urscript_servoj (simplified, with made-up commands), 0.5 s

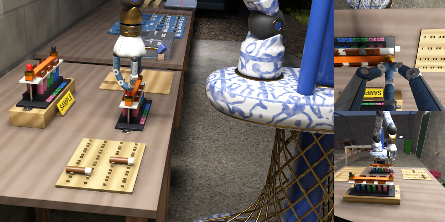R joints -36 28 -8 105 5 47 -34, 456 221 135, 1 0 -100, 51 86 0, 0, tips 0 -8 147, 6 3 148, -6 3 148. Torso joints 591. Base. Camera 265 1389 557, 6 -92 -39, -99 -9 5
servoj([-0.6279, 0.4957, -0.1449, 1.8295, 0.0857, 0.8193, -0.5905])
rq_move(255)
set_thumb([0.000, -0.008, 0.147])
set_index([0.006, 0.003, 0.148])
set_middle([-0.006, 0.003, 0.148])
set_torso([0.591])
set_base([0.000, 0.000, 0.0000])

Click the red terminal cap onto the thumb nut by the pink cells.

servoj([-0.6233, 0.5190, -0.1402, 1.8354, 0.0892, 0.7911, -0.5937])
set_thumb([0.000, -0.001, 0.143])
set_index([-0.004, -0.002, 0.142])
set_middle([0.004, -0.003, 0.142])
set_base([0.000, 0.000, 0.0002])
